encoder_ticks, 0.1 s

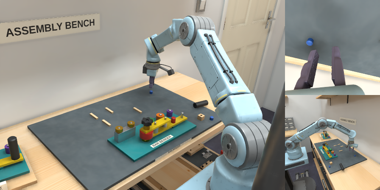R joints 26 55 8 66 -26 70 -72, 661 -248 86, 0 1 -100, -56 83 1, 26. Torso joints 497. Base. Camera -161 614 622, 64 -63 -44, -68 -73 5
2347,2672,2136,2802,1748,2843,1232,26,497,0,0,2048

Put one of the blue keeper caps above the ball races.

2362,2728,2155,2699,1710,2898,1098,26,497,0,0,2048
